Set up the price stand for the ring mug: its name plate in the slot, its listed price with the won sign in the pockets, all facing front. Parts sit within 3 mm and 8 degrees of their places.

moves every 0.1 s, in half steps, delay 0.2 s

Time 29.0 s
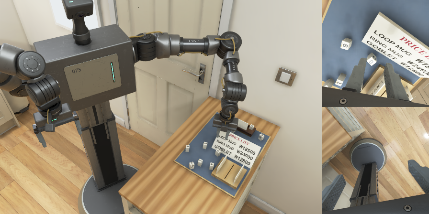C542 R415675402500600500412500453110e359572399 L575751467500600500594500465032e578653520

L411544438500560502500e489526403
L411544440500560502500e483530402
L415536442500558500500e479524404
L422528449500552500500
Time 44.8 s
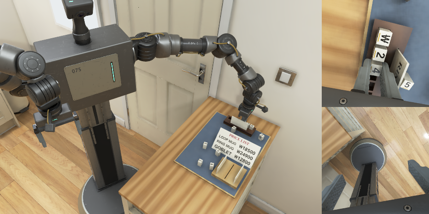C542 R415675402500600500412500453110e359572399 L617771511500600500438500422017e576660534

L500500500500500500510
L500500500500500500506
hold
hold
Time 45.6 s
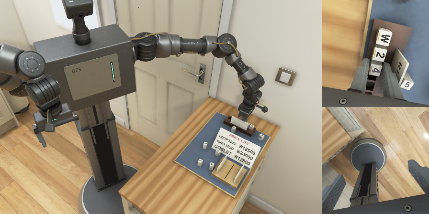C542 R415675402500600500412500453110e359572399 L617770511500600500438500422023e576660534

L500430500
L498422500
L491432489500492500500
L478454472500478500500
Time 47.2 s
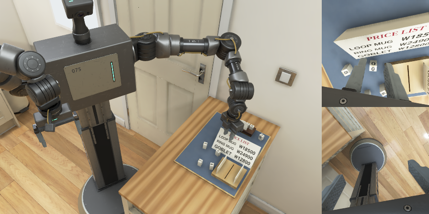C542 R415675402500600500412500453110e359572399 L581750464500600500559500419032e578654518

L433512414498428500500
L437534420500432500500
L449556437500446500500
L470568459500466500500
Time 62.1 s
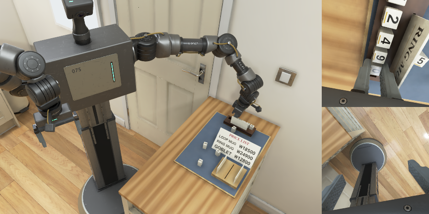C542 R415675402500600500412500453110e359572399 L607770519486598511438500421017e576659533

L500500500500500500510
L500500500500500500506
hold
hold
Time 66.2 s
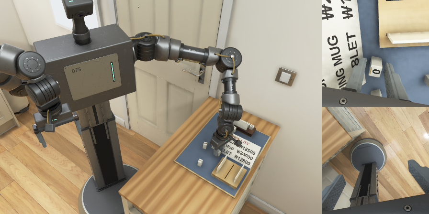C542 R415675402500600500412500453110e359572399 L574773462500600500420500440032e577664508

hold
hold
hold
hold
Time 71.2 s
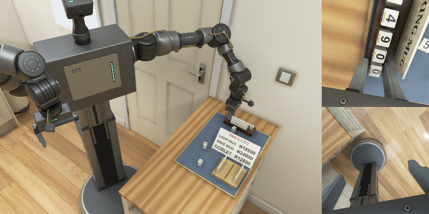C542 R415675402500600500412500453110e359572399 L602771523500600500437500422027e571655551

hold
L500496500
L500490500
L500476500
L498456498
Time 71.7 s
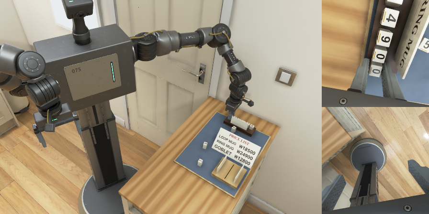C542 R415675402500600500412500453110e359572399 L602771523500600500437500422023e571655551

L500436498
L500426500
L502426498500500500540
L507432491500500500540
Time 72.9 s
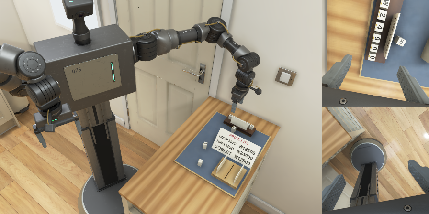C542 R415675402500600500412500453110e359572399 L605747519500600500438500422080e567652559

hold
hold
hold
hold
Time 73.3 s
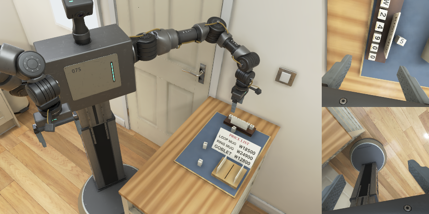C542 R415675402500600500412500453110e359572399 L605747519500600500438500422080e567652559

hold
hold
hold
hold
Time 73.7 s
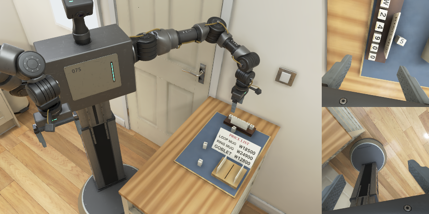C542 R415675403500600500412500453110e359572399 L605747519500600500438500422080e567652559

hold
hold
hold
hold
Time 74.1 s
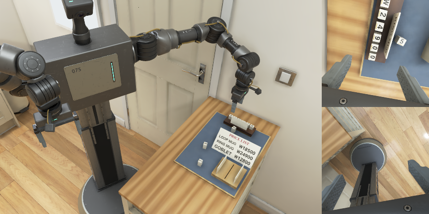C542 R415675402500600500412500453110e359572399 L605747519500600500438500422080e567652559

done
